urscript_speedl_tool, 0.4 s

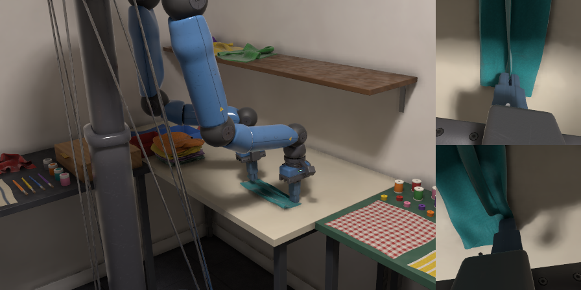R 219 751 1506, 0 100 0, 81 0 59, 0. L 91 730 1651, 8 100 3, -91 8 -40, 2. Base. Camera 766, -2 34 94, 100 5 0

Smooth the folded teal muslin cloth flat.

speedl(in_tool([0.000, 0.000, 0.000, 0.00, 0.00, 0.00]), a=5) # right
rq_move(254) # right
speedl(in_tool([0.000, -0.028, -0.024, -0.41, -0.01, 0.00]), a=5) # left
rq_move(255) # left
set_base([0.000, 0.000, 0.000])
